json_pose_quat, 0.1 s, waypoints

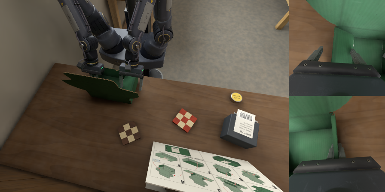R 412 -130 867, 46 -1 -89, -2 -100 0, 9. L 417 90 903, 47 -1 -88, 0 -100 1, 92. Base. Camera 776 260 1548, -44 -12 -89, -20 98 -4
{"right": {"position": [0.412, -0.130, 0.867], "rotation": [0.003, 0.971, -0.012, 0.237], "gripper": 0.009}, "left": {"position": [0.417, 0.090, 0.903], "rotation": [0.005, 0.970, 0.000, 0.243], "gripper": 0.092}, "base": [0.000, 0.000, 0.000]}

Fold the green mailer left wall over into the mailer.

{"right": {"position": [0.413, -0.130, 0.864], "rotation": [0.001, 0.970, -0.017, 0.242], "gripper": 0.000}, "left": {"position": [0.417, 0.090, 0.896], "rotation": [0.004, 0.970, -0.001, 0.242]}, "base": [0.000, 0.000, -0.001]}
